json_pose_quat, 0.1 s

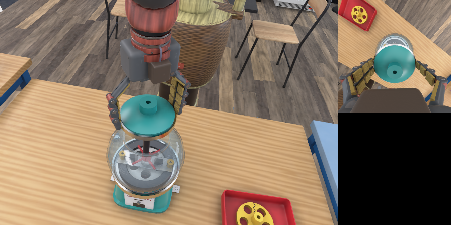R 715 34 1035, 1 0 -100, 69 -73 0, 122. Base. Camera 1051 134 1422, -68 -11 -73, -26 96 9
{"arm": {"position": [0.715, 0.034, 1.035], "rotation": [0.001, -0.930, -0.369, -0.004], "gripper": 0.122}, "base": [0.000, 0.000, 0.000]}

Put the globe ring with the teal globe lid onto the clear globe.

{"arm": {"position": [0.716, 0.035, 1.034], "gripper": 0.117}}
